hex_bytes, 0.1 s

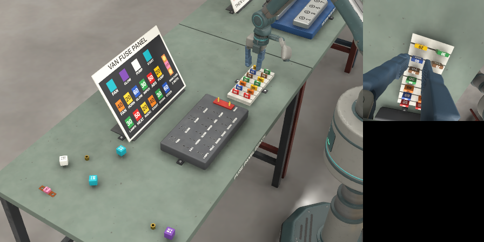R 343 1282 1785, 0 100 1, 85 1 -53, 32. Base. Camera 1346, 0 67 74, 100 0 0

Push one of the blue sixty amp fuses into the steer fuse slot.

80A80583A800800800A60800800800
